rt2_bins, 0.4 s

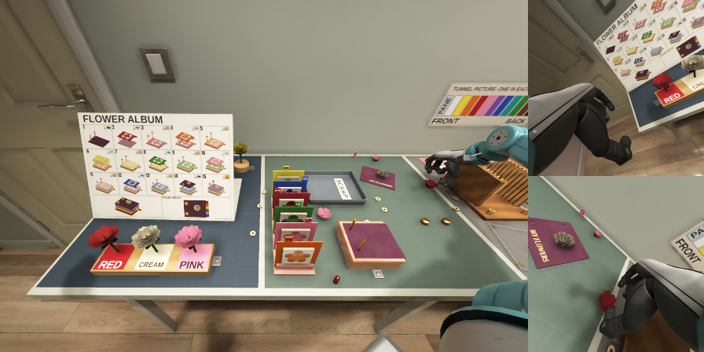R 351 -783 33, -4 3 -100, 85 -52 -5, 29, tips 16 16 107, 16 77 108, 6 43 74. L 506 320 202, 0 0 -100, -97 23 0, 38, tips 15 -11 114, 15 -83 115, 6 -43 74. Base. Head -28 40. Camera 192 -40 459, 68 -36 -64, -47 -88 0

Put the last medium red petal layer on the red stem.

0 128 128 112 128 128 128 178 128 128 128 128 128 128 128 128 128 128 128 128 128 128 128 155 128 128 128 128 128 128 128 128 128 128 128 128 128 128
